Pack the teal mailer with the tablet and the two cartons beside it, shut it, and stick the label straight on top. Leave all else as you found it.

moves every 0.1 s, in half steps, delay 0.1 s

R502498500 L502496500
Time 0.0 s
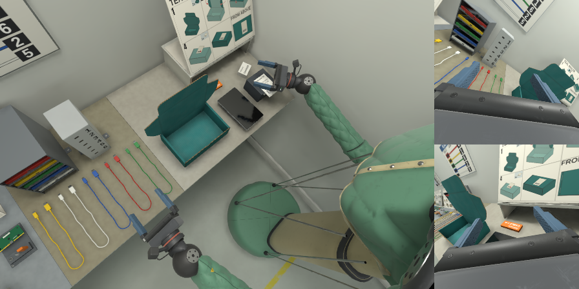C569 R571692403403507523523503597110e704697294 L468684264434509575566458563110e610679155

B500502499
B498506497
L502498500 B496512494
B495519492
B494526489
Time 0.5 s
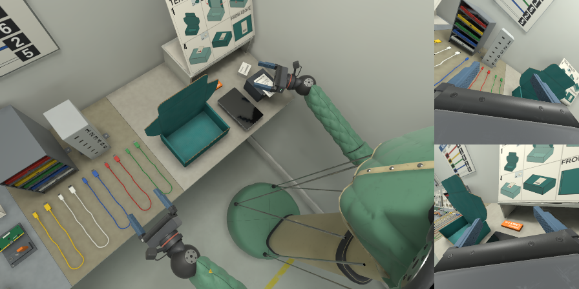C569 R571692402403507524524503597110e703697291 L467684264435509576566458562110e608679153

R499496496 B492531486
B490536484
B489542481
B488547479
B488550477
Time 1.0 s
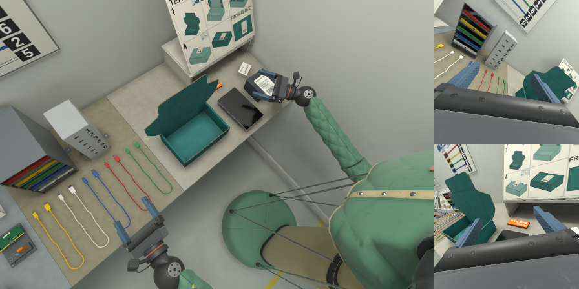C569 R570692389405507530530503595110e695697273 L457684257440509579570458558110e593679140

B487554476
B486557474
B485558474
B485560473
B485560474
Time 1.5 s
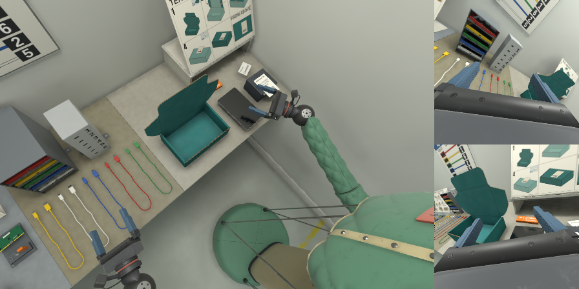C569 R565692371408507538538503592110e681697244 L441684250447509584575458551110e567679121

B485561473
B486558474
B486556475
B486555475
B487551477
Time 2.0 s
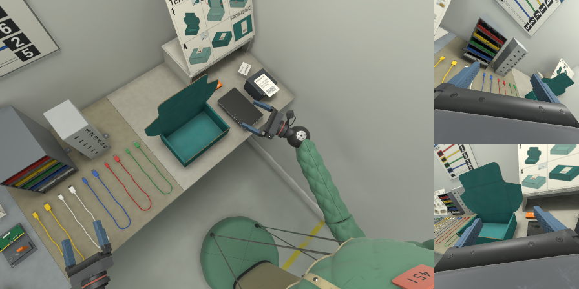C569 R560692353412507546546503589110e662697215 L426684243455509589579458545110e537679103

B488548478
B489542481
B490539483
B492532486
B493526488
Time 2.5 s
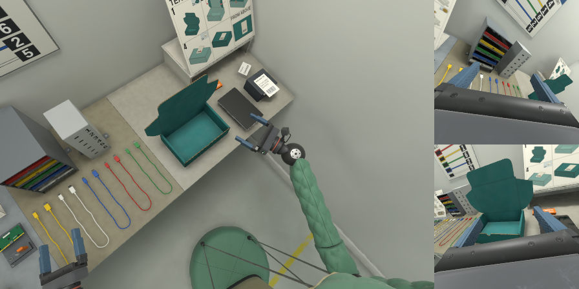C569 R553692338416507553553502585110e645697193 L411684239462509592582458538110e512679091

B494521490
B496515493
B498508497
hold
hold
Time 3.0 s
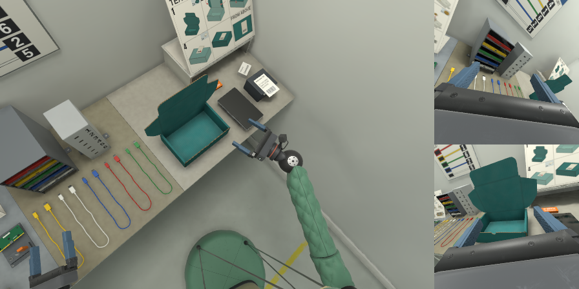C569 R551692333417507555555503583110e638697185 L406684238464509593583458536110e502679087

L504496499
hold
hold
hold
hold
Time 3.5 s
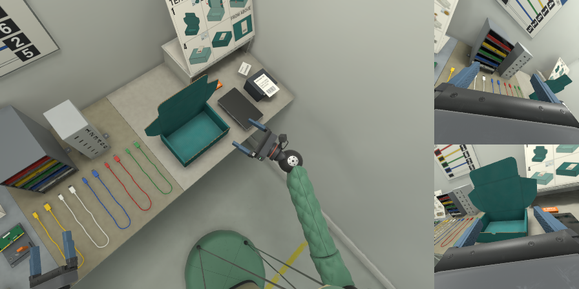C569 R551692333417507555555503583110e638697184 L407684238464509593583458536110e502679086

hold
hold
R518512506514498491491
R534526513529498481478
R545536519539498473500
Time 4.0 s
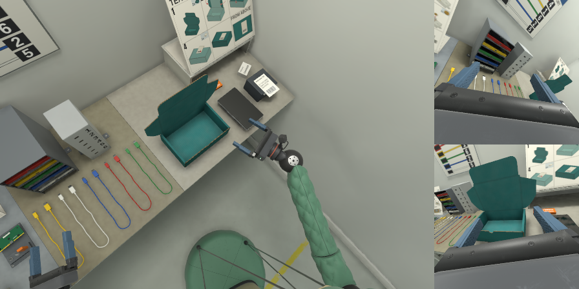C569 R553694334417507555555494584100e640697185 L407684238464509593583458536110e502679086

R550540522544498470486
R555546525545498465500
R553546525545500463487
R553544525543502462500
R553544527540506460490
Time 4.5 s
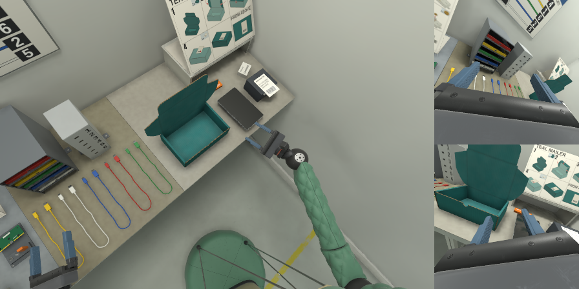C569 R565704340418509557546451574062e649696189 L407684238464509593583458536110e502679086

R551542527540506458500
R549542526539506456494
R547540526539504456500
R545540525537502457494
R542538523537500457500e507500511
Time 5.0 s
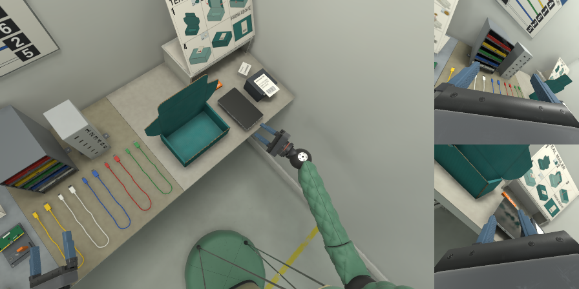C569 R579717348426517566519412544040e653695191 L407684238464509593583458536110e502679086

R540536522537498457500
R535530519534498462500
R528526516529500467500
R518516508516500480500
hold
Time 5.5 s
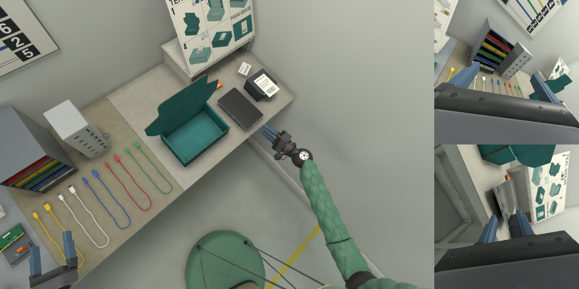C569 R587726353432521571487402516040e655695194 L407684238464509593583458536110e502679086

hold
R500498498500500500500
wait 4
R502496498
R503494497
hold
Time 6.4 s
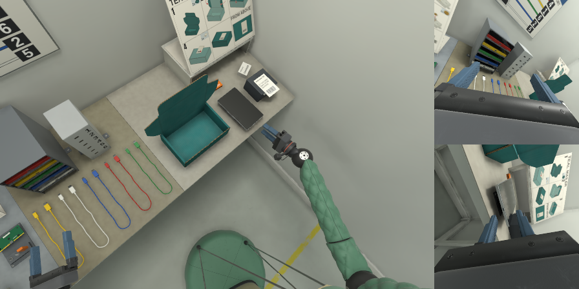C569 R588726353432521571486402515040e655695194 L407684238464509593583458536110e502679086

hold
hold
R487510513510500508489
R474520528518498518484
R462520539521498520500
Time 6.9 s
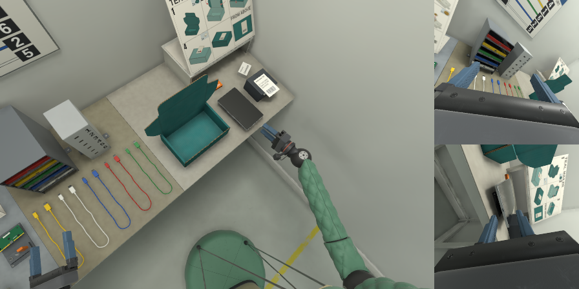C569 R586727355431515571489401511032e653696194 L407684238464509593583458536110e502679086

R459514544518500516500
R460508542510500510500
R467502536505500505500
R482498520
R494498508
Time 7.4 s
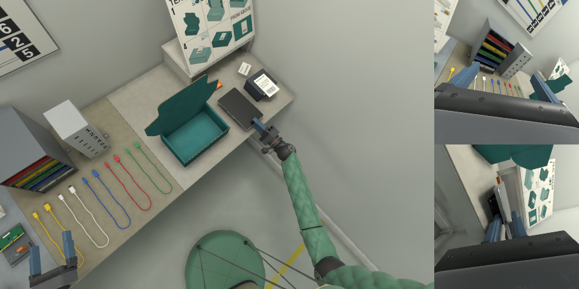C569 R577730365430500571500400500024e630700204 L406684238464509593583458536110e502679086

hold
hold
hold
R502498500500500502476
hold
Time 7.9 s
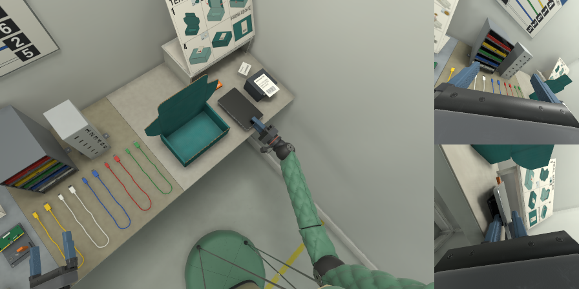C569 R575730366430500572500400500024e630700205 L407684238464509593583458536110e502679086

hold
hold
hold
hold
hold
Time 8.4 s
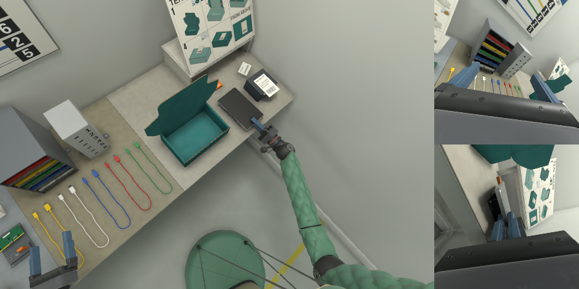C569 R576731366430500572500400500008e630700205 L407684238464509593583458536110e502679086

hold
hold
hold
R503494497
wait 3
R505470497
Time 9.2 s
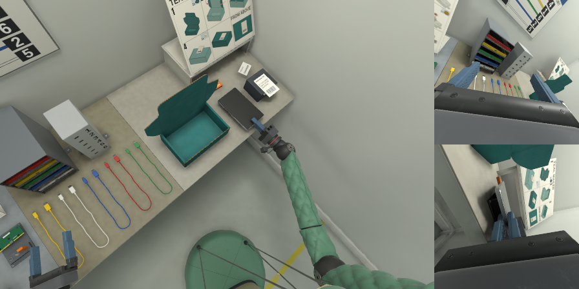C569 R576731366430501572500400501008e630700205 L407684238464509593583458536110e502678086

R508440492502500500500
R506412482502494491500
R502398473500486484500
R495396466501478475500
R486404464499472469500
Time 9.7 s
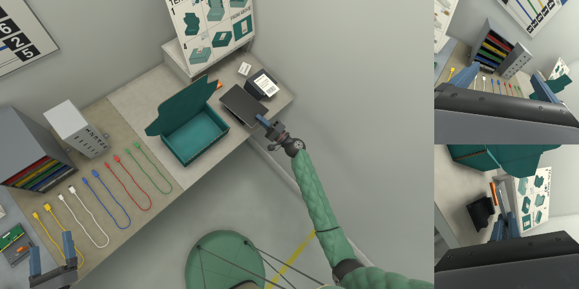C569 R576712361426509567490401502008e646698203 L407684238464509593583458536110e502678086

R476414464499468467500
R468422466497468468500
R460430470497468470500
R455440471498466472500e539474581
R449446473496464472500
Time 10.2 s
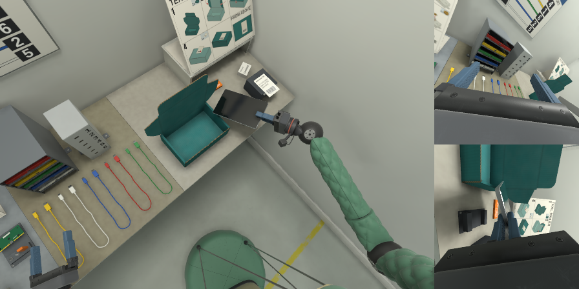C569 R568693353417535544460408498008e676688219 L407684238464509593583458536110e502679086

R445452475494464473500
R444458480494464475500
R443462484494462475500
R438464489495460477500
R435468494495460479500
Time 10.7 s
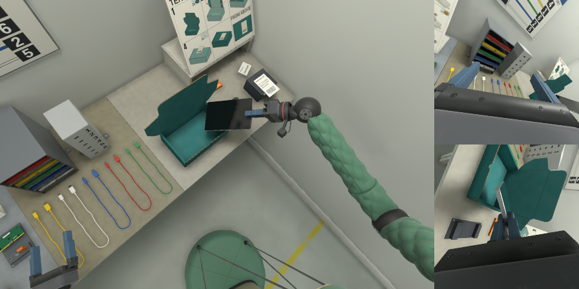C569 R554683347420559512439422486008e681680246 L407684238464509593583458536110e502678086

R436470496496460480500
R434472500496458482500
R431472505494456483500e418476609
R430476508495456485500e407474605
R429478512495456485500
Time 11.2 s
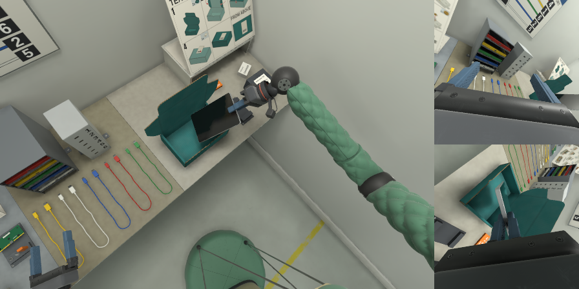C569 R537678347435573481435433466008e668672277 L407684238464509593583458536110e502678086

R429484512495458487500
R427502502495464489500
R423522493496472491500
R435538486499484496500
R457540483500494500500
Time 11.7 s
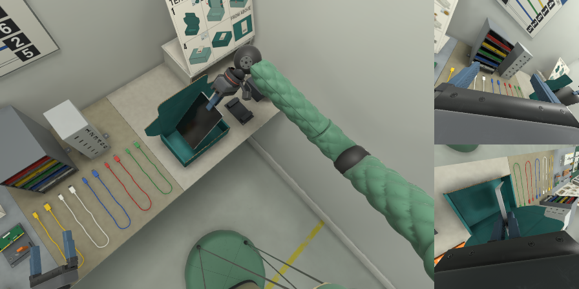C569 R517681348454579459440439448008e644665297 L407684238464509593583458536110e502678086

R480526486
hold
hold
hold
R495516495
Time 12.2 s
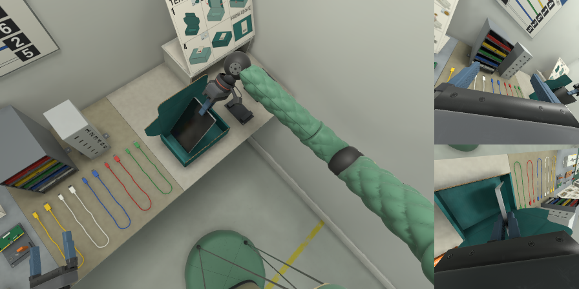C569 R513686346455579459441439447008e639667296 L407684238464509593583458536110e502678085

R487536489498500502500
R482552482
R482552484
R487546487
R494530491
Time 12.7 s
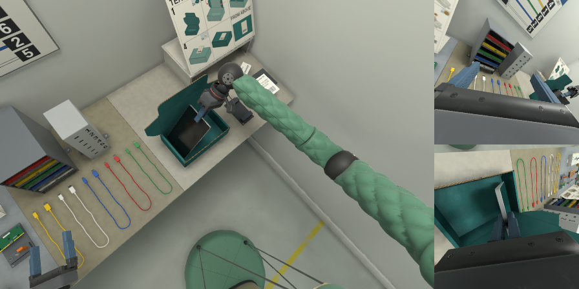C569 R509697343454579459441438447008e636670293 L407684238464509593583458536110e502678086

R499516494
R502506498500500500522
R502498500
R502496502500500500538
R507508505502500500500
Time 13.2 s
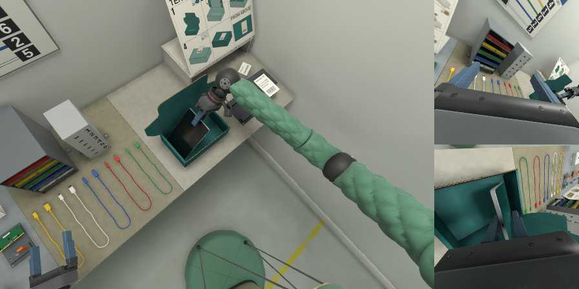C569 R508701342455579459441439447036e635671292 L407684238464509593583458536110e502678086

R514522509505500497520
R519534510506500492500
R517536513508500490520
R514542509510500490500
R510546506510500490518
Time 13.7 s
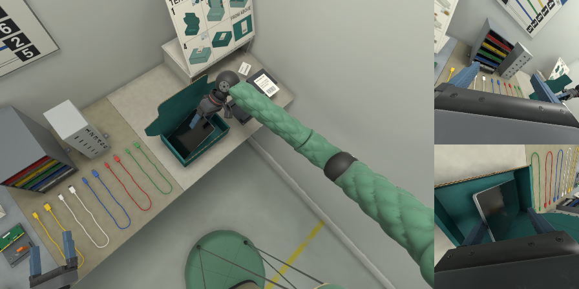C569 R511708345459583462438444445086e636670292 L407684238464509593583458536110e502678086

R507550503510500490500
R504548499510500490505
R502548498511500487500
R502546500513500487500
R504544499513500487500
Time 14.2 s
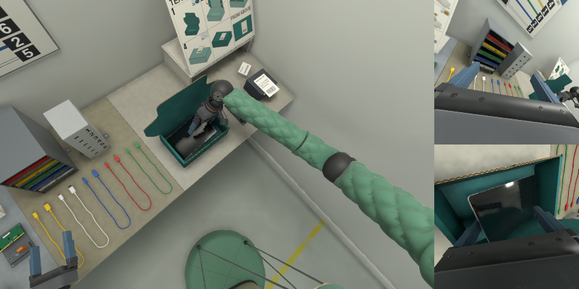C569 R512723346469591471433458440110e635671292 L407684238464509593583458536110e502678086

R504538501513500487500 L502498498
R504532501511500487500
R504524501510500490500
R506518501508500490500
R507508503508500492500
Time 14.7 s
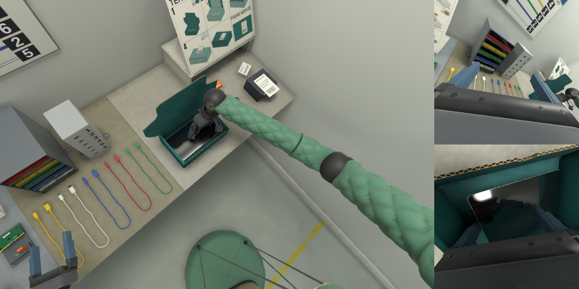C569 R513732347479596481429472436110e633671292 L407684238464509593583458536110e502678086

R507504503506500492500
R507500503507500494500
R507500503507500494500
R507500505506500492500
hold
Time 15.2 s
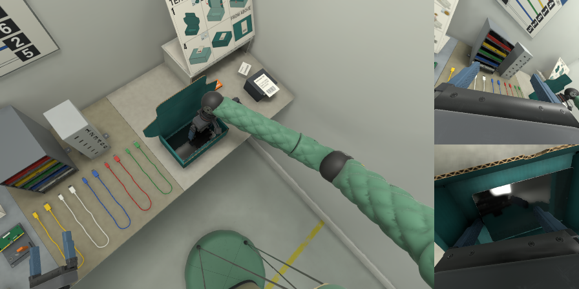C569 R514734348485598487427480434110e632670293 L407684238464509593583458536110e502678085

R504498501
hold
hold
R502468498
R502438498
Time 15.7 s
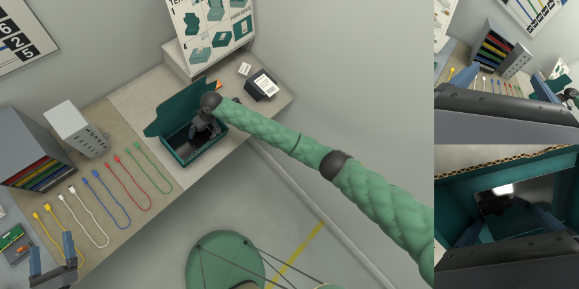C569 R515734348487598488427482434110e632670293 L407684238464509593583458536110e502678086

R504410501500504500500
R511400504498510500500
R532414515494526501500
R556444529492544500492
R572470537490556500500
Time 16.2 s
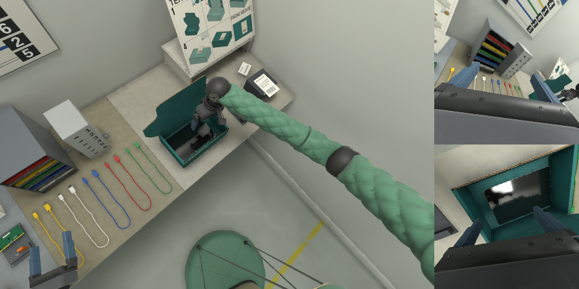C569 R519713351485598488419481445110e636667296 L407684238464509593583458536110e502678086

R575482541488558501500
R576488546486560501500
R571492552486560501493
R569496560486560501500
R565500569484560504500
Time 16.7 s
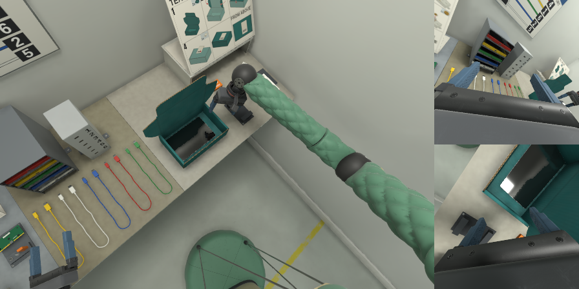C569 R537709363477596486403477497095e646669292 L407684238464509593583458536110e502678086

R555506580485558505500e497496505
R540514585482558504496
R517518586482558502500
R493522579482558502500
R474526576480558500500
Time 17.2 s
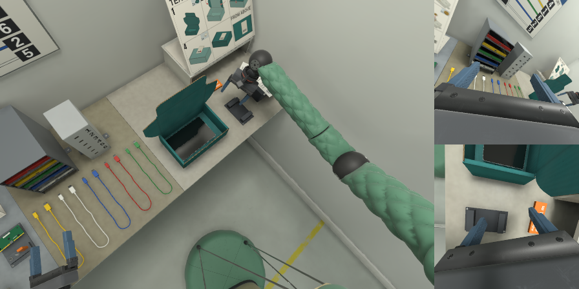C569 R547713385467593485416478550091e644669292 L407684238464509593583458536110e502678086

R460530570479558499500
R451528566481556496500
R447530565478556495500
R452526558481550496500
R458522548485542497500
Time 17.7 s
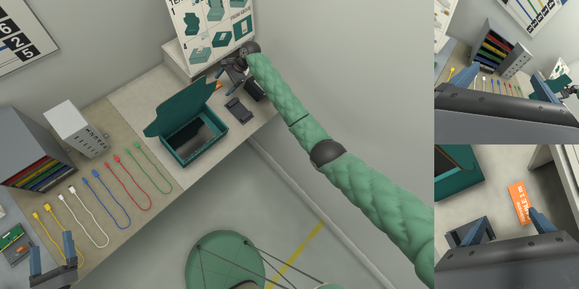C569 R536721403461591485453495588091e621665300 L407684238464509593583458536110e502678086

R474512528493526497500
R492502508500510498500
hold
hold
R495512497
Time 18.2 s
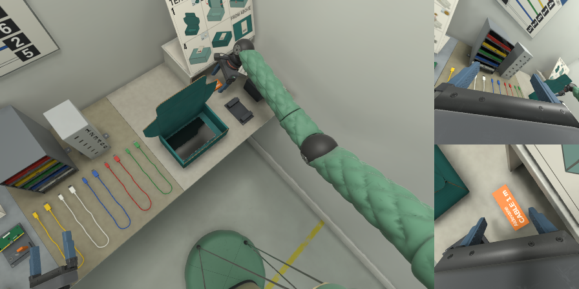C569 R532724408460591486468500595091e611661304 L407684238464509593583458536110e502678085

R489528496
R484540493
R485538495
R486536493
R488528492
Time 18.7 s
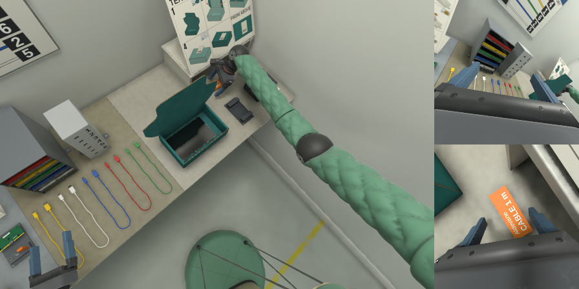C569 R528733408460591486468500595091e607660304 L407684238464509593583458536110e502678085

R492518494
R500506498
hold
hold
R502496498500498500460
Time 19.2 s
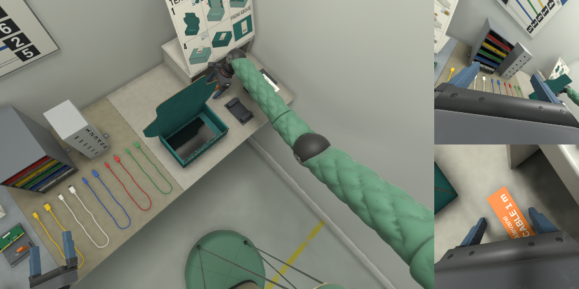C569 R527737407460591487468500595091e604660304 L407684238464509593583458536110e502678085

R502496498500498500460
R502494500500500500460
R504496499500502500467
hold
hold
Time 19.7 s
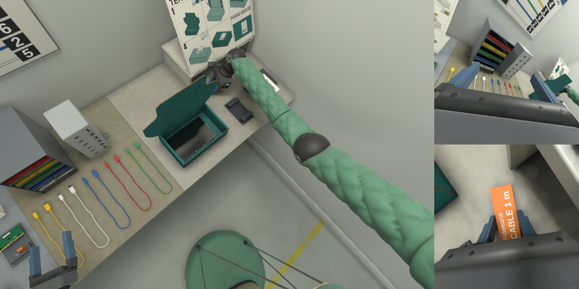C569 R526737407460591486467500595044e604660304 L407684238464509593583458536110e502678085

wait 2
R508472500 L507490503511508485496e485504505
R513444501500498502500 L514482507524516470490
R517414502500496502500e529494512 L516474509534520460500
R516402498500494502500e528490514 L518470508537522457484
R516392498502492502500e524488515 L519468510541524454500
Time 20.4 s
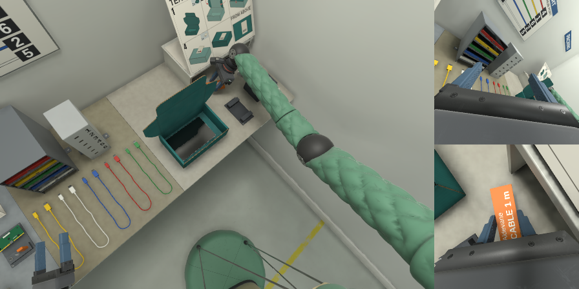C569 R528727407460591487466499594044e609661304 L408682239474501597576439521100e504680089

R512392497502490502500e518484516 L517470513539522452495
R512392497502488502500 L518474516535516447500
R511388495502488502500 L519476520530510442495
R510390490500488502500 L520482526523504439500
R513392485500488500500 L521486530519498438492
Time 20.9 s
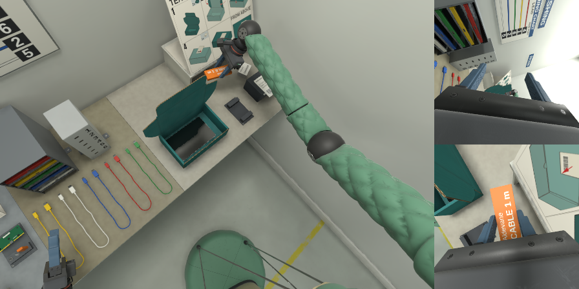C569 R531699407461591486458496591044e617659306 L413675243484477596540410485084e511687101

R516398470500488500500 L522492534513492438500
R516408451498488498500 L525496539506488437500
R516438427495488497500e531506493 L523500540500486436500
R516468406493490497500e561506490 L523502540498486437493
R511500393491492496500e582504490 L524506542494484436500
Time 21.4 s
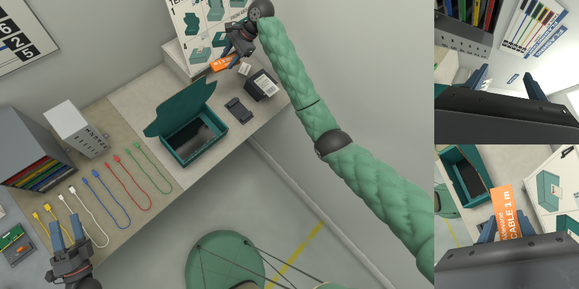C569 R535676397463591481449497586044e624658307 L418673254465482592487404476076e509686098

R503522395491494496500e580498490 L526508543490482437500
R489540398491494498500e556506483 L528512543488482437500e354476508
R478546402494494499500e529520473 L529514547486484438496e380490539
R469552409496494501500 L534516552482488438500
R460552413498492500500 L539512557478490439495
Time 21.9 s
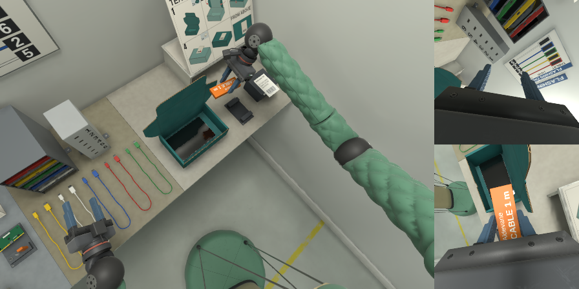C569 R534682371468591474444504583044e642661302 L425676265449514585439424477065e476679095

R453554416500492500500 L545512566474496438500
R450552425500492502500 L549510573468502441494e411516624
R447554430501492504500 L551508583464512451500e445528646
R448552434503494503500 L557504588462524457494e466532659
R449552436503494503500 L557500592462536468500e441510659
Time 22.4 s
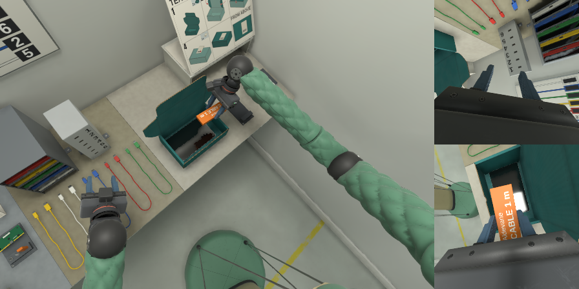C569 R522697350469591471438503578044e639670292 L437680284467558575409460490054e456683121

R449552436503494503500 L555496588462544478495e429492657
R451562439502494502500 L548494586464550486500e431480657
R460568448502494502500 L545494582465554491491e436470654
R473572463 L543492583466560495500e439460659
R491560488 L543492581468558495500
